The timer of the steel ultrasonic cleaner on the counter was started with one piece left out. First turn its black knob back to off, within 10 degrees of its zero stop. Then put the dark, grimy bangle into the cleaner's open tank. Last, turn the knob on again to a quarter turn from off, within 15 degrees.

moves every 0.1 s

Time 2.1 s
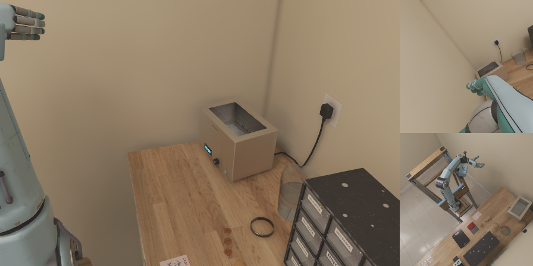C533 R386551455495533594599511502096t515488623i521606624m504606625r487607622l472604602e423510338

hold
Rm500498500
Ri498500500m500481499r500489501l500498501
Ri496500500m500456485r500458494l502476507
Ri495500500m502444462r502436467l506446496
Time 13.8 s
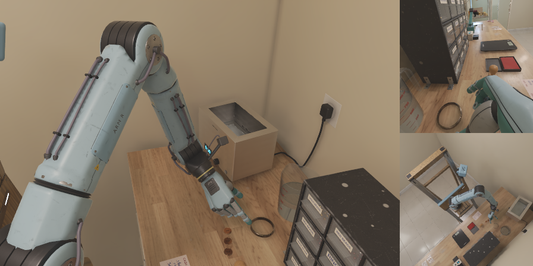C533 R531677416568573507511500401059t515496624i515598626m506543574r490541566l479539559e464555410

R513524490
hold
hold
R500500500
hold
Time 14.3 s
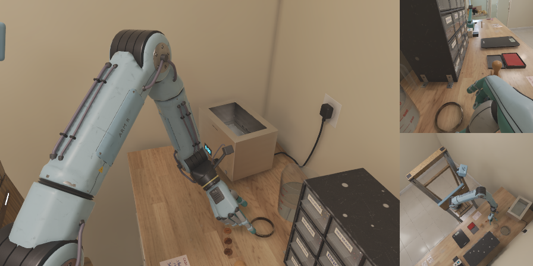C533 R534682415568573507510500400059t515496624i515597626m506543574r490541566l479539559e468560412

hold
hold
R509508501
R519517502
R526525502
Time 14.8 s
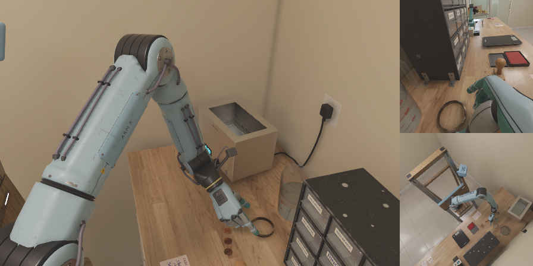C533 R538685415568573507510500400059t515496624i515597626m506543574r490541566l479539559e469562412

R526526502
R520523502e511525509
R515518501
R508511501
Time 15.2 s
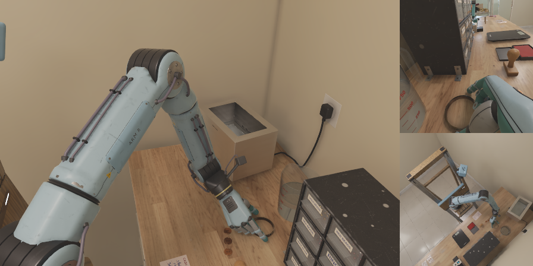C533 R544693416568573507510500400059t515496624i515597626m506543574r490541566l479539559e474570415

R504505500
hold
R500500499
hold
Rt499504501i500497501
Rt500512502i500489502m501500498r500500498l500501499
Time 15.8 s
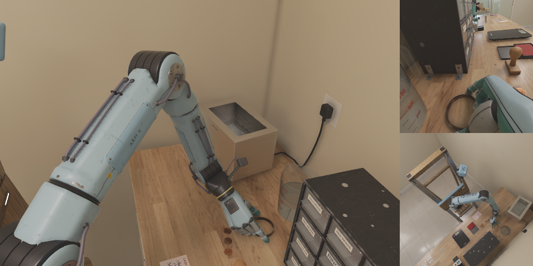C533 R545693416568573507510500400059t516496625i515597626m506543574r490541566l479539559e475572416

Rt500523502i501479502m501500497r500500497l501500497
Rt500531500i501471500
Ri501475499m500500497r500500497l501501497
R499495499m500500497r500500497l501501497
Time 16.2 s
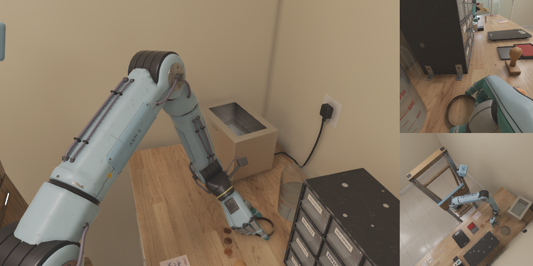C533 R545693416568573507510500400044t517506626i516588627m507543570r490540562l479540556e475572415

R499483499t499523498m500500497
R499467502m500500497r500500497l500500498
R498450508499499500500t502523498m500500497l500500498
R495441517498497500500
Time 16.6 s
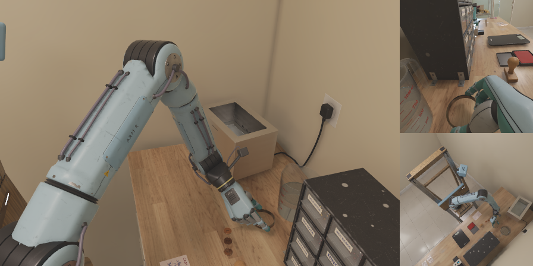C533 R545683418568573507511500401044t515507626i516588627m507543566r490540559l479540553e473565412

R493437527497495500500i501477498m500500497r500501497l500501498
R492438537496493500500
R492441544496492500500e480474489
R493444548496492500500t501524498m500501499r500501499l500501499
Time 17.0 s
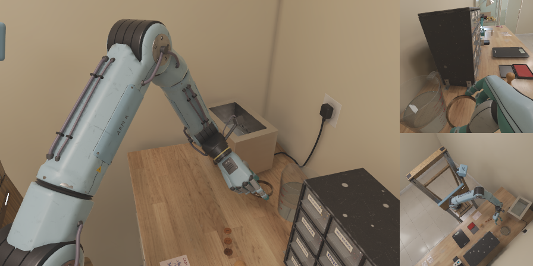C533 R543663430567574509518496402044t516506626i516587627m507543564r490541557l478541552e468553407

R493447551497491501500
R495450554497490501500
R496453556497490502500
R496460560496489503500
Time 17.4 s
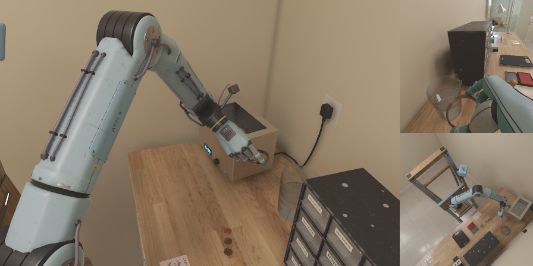C533 R541647448564576513529492405044t516507626i516588627m507544563r490542556l478542551e464549405

R496468564495488504500
R495478568494487506500e499520517
R494488570493486508500
R493497567493486510500
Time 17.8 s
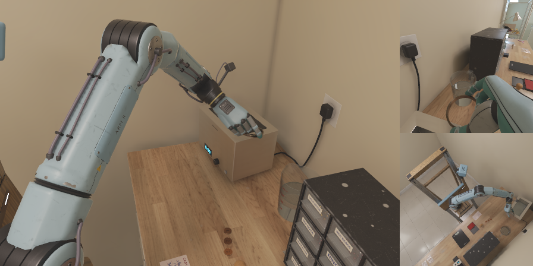C533 R540640471556581516543489410044t516507626i516588627m507544563r490542556l478542551e464555409

R494505559494486510500
R496507542495489509500
R497505524
hold
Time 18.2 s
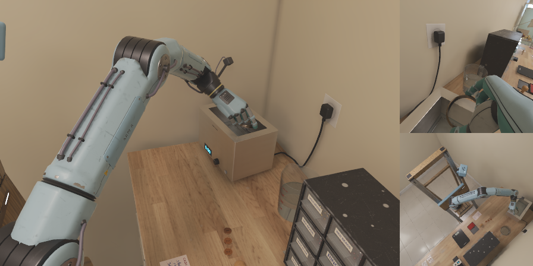C533 R538643485546587517554488417044t516507626i516588627m507544563r490542556l478542551e467565415

hold
hold
hold
R499504510499497503500
R499510520496493507500
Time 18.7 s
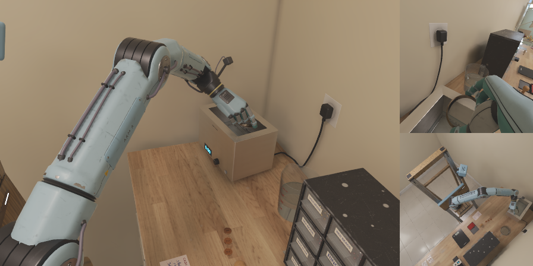C533 R538643487544588518556489418044t516507626i516588627m507544563r490542556l478542551e467566416

R500520528494490512500
R502525528493489515500
R504530523493489517500
R506532516493490517500
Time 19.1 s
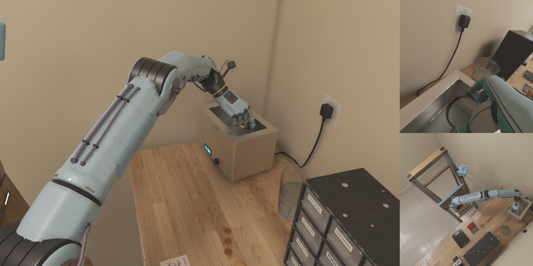C533 R538652496526595514567493426044t516507626i516588627m507544563r490542556l478542551e472579420

R507533509494491516500
R507533505495492516500
R507532502496492514500
R507531500496493513500
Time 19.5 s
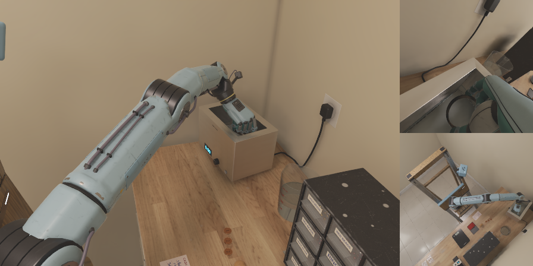C533 R540664498508599510574501433044t516507626i516588627m507544563r490542556l478542551e478593422

R505529499497494510500
R504527499497496508500
R503523499
R501520499499499503500t500525498i501476498m500501499r500501499
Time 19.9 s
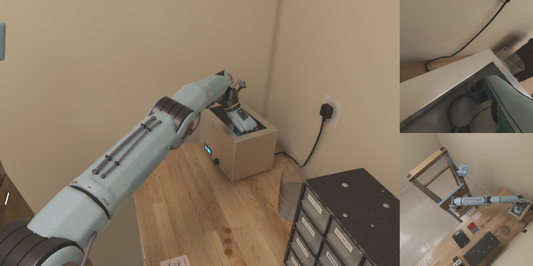C533 R541673497499600507576506436044t516507626i516588627m507544563r490542556l478542551e480606423

R500516499
R499513499
R499508499
hold
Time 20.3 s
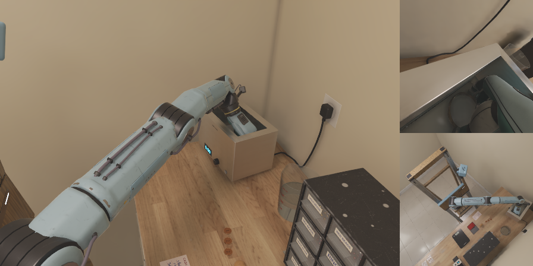C533 R541677497498600507577506436045t515507626i515588627m507545562r490543556l478542551e480610423

hold
hold
Rt495489498i499505500l501500500
Rt494489497
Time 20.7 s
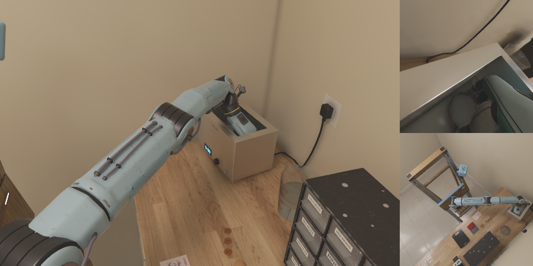C533 R541677497498600507577506436048t513504625i515589627m507545562r490543556l478542551e480610423

Rt492489497i499507499
Rt497495498i500508498
Rt501498500i500507499
Rt504502501i501502500
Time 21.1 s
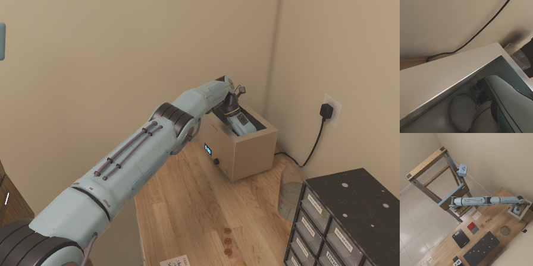C533 R541677497498600507577506436061t510496623i514599626m507545562r490543556l479542551e480610423

R500499499t503503501i502497500
Rt502503501i502499500
Ri501497500
R499499499i501495501
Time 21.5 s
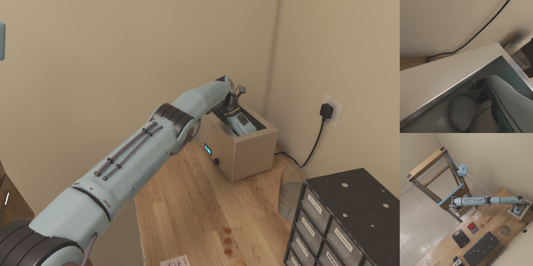C533 R541677497498600507577506436057t512499624i516596626m507545562r490543556l479542551e480611423

Ri501491501
Ri501489501
Ri501490501
Ri501494501
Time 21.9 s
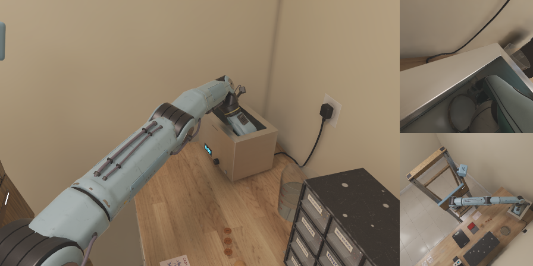C533 R541677497498600507577506436052t512499624i517587627m507545562r490543556l479542551e480610423

R499494499i500500501
R499485499i499505500
R498472499501501497500i499510499
R496460499503504492500i502506499
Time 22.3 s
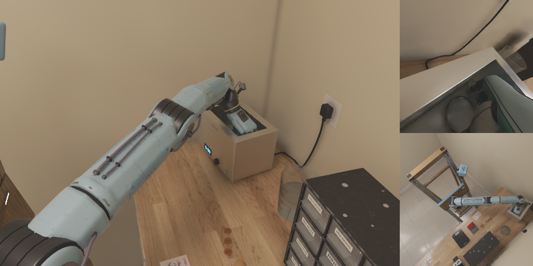C533 R541672497499600507576505436055t512499624i516593627m507545562r490543556l479542551e480607423

R492453499505506487500i503505499e489443497
R490451497506508484500i504504499e483441496
R489453494507509483500i502503499e479444496
R490456490507510482500i502501499e479449494
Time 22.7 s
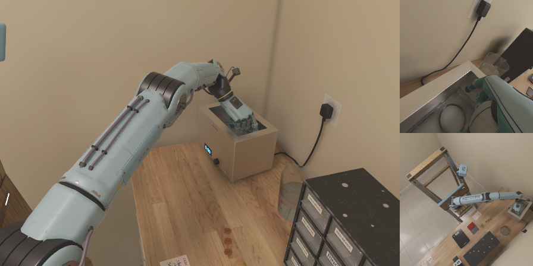C533 R539657497518598513571497429057t512499624i520597626m507545562r490543556l479542551e476589422

R492460484508511482500
R494464478508511482500i500498500
R496469472507511484500i500498500
R498476470506510486500
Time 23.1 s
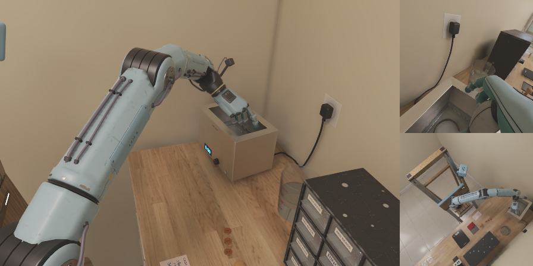C533 R538646490538591517560490420056t512499624i521595625m507545562r490543556l479542551e469572418

R499483474505508490500
R500490483
R500495492
hold
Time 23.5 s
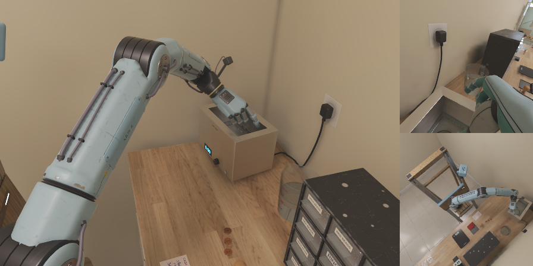C533 R538643485546587518555489417056t512499624i521594625m507545562r490543556l479542551e467565415

hold
hold
hold
hold
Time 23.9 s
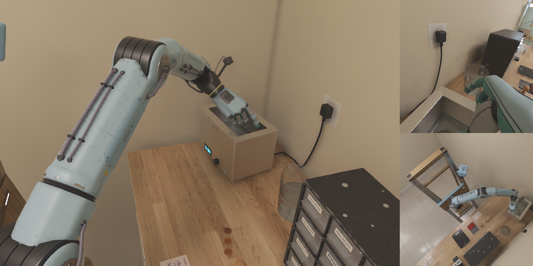C533 R538643485545587518555489417056t512499624i521594625m507545562r490543556l479542551e467565415

hold
hold
hold
hold
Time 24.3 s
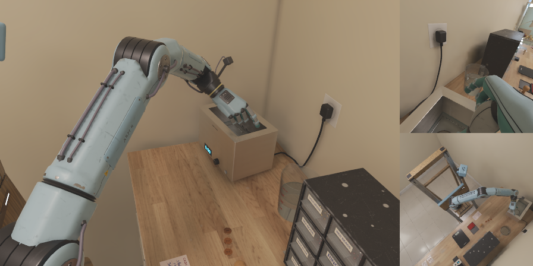C533 R538643485545587518555489417056t512499624i521594625m507545562r490543556l479542551e467565415

R483495498498501497500t503501500i494496500m500498512r500497510l500497509
R465491497496501494500t503505500i494493500
R444489497494502490500t502508500i495490500
R434493496492502487500t501510500i499489500e453495511
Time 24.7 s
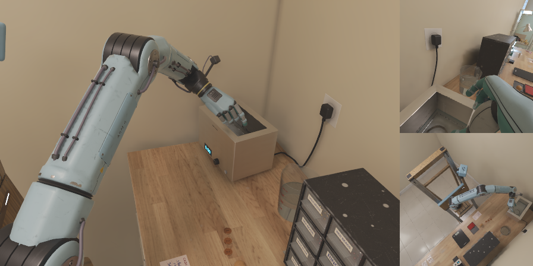C533 R527640485552585514552481417045t515504624i515586625m507543574r490540565l478539559e461563416

R432509498491502484500t500511500i500489500
R437526500490502482500t500511500i500489500
R451547502490502481500t500511500i500493500
R466560504490501482500t500509500i500495500
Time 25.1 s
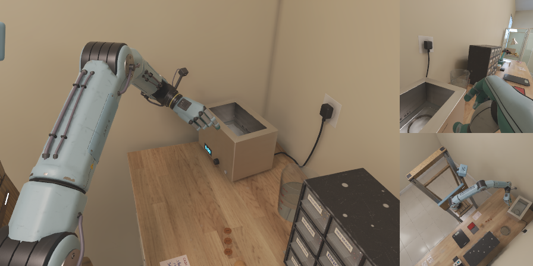C533 R509649485567574503545462419026t515517624i515575625m507543574r490540566l478539560e446570424

R479569504491500484500t501500500i500497500
R487572505493500485500t501508499i501487498m500500498r500501499l501500498
R495570504494499487500t500501500i500498500m499500500r500500501l501500500e487582521
R501565504495499489500i500499500e490579514
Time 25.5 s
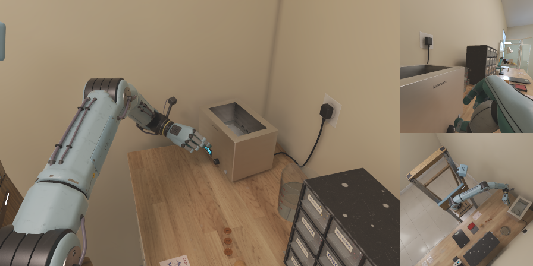C533 R505672487579562497538448423018t516522624i516567625m506543573r490540565l479539559e441595433

R510553502497499492500t499500500i499505501m500500501l500500501
R517541501498499494500
R521528500
R521519499
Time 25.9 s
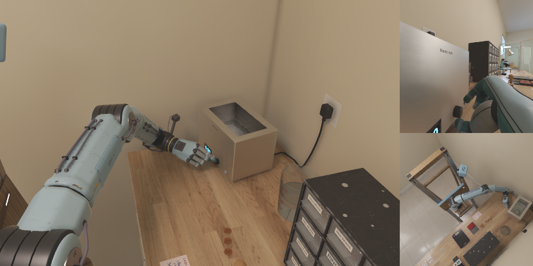C533 R510686487583556496535444425019t515522624i515571626m506543574r490540566l479539560e441615435

R514510499
hold
hold
hold
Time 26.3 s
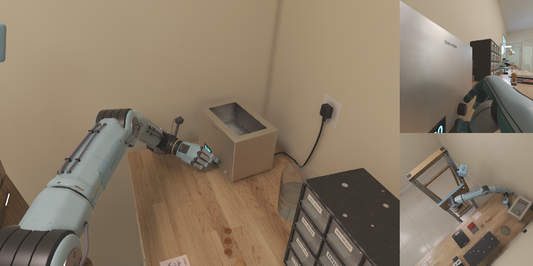C533 R513688487583556496535444425019t515523624i515571626m506543574r490540566l479539560e443618435

hold
hold
Rt500501500i500497500
Rt500505500i500494500
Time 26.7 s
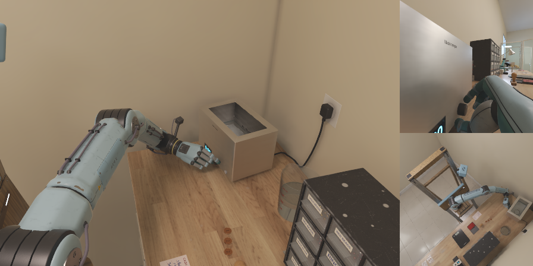C533 R513688487583556496535444425019t515523624i515570626m506543574r490540566l479539560e443618435

hold
Ri500494500
Rt500503500i500494500
Rt500503500i500498499
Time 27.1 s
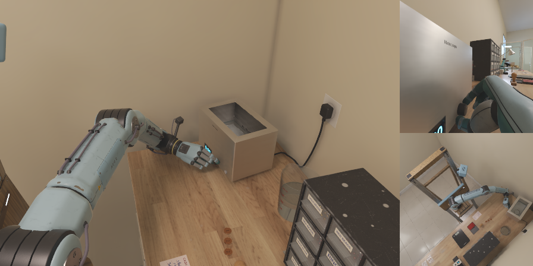C533 R513688487583556496535444425011t515528624i515565626m507543574r490540566l479539560e443618435

Rt500503500i500499499
Rt500504500
Rt500501500
Rt501512497i502485496m500500499r500501498l500500499
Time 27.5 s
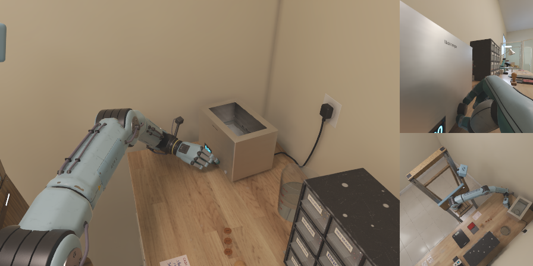C533 R513688487583556496535444425009t515530624i515565625m507543574r490540566l479539560e443618435

Rt503526490i505472489m500500497r500500497l500500497
Rt504536483i507463481l501500497
R500498499501500501500m500500497r500500497
R500498499505500503500t504535483i506464481m500500497r500500497l501501497
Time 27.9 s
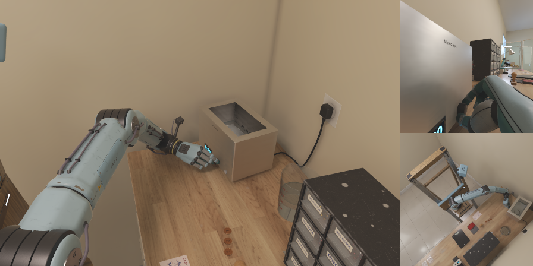C533 R513688487582557497535444425006t515532624i516563625m507543571r491540563l479539557e443618435

R500497498510500506500m500500497
R501497497516500508500m500500497r500500497
R501497497519500511500m500500497r500500497l500500498
R501497497521500512500
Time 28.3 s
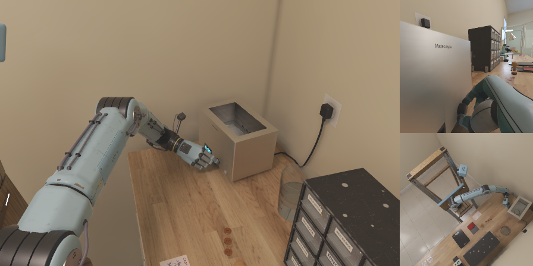C533 R513688487577563507539461417006t514532624i516562625m507544567r491540559l479540554e445609434

R501497497521500513500t506536482m500500497r499501497l500500498
R501498496521500513500
R501498496521500513500
R501498496521500513500t506536482m500501498r500501499l500501499e512457488
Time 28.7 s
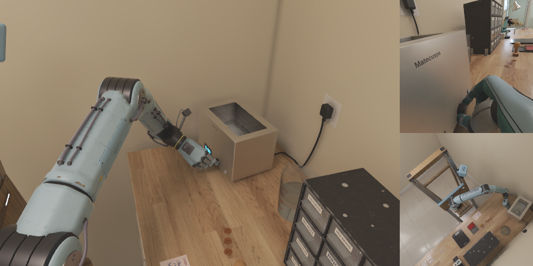C533 R514688487568570523543488410006t515532624i516562625m507544565r490541557l479540552e450594431

R501498496521500512500
R501498496521500512500
R501499496521500512500t506536482m500501499r500501499l500501499
R502499496521499513500
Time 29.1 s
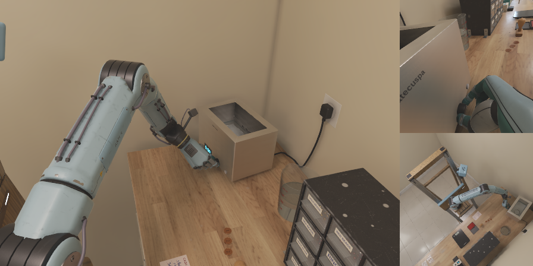C533 R514688486559570540542515411007t515532624i516562625m507545563r490542556l478541551e454582427

R502499496521499513500
R502499496521499513500
R502499496521499512500
R502500496521499512500
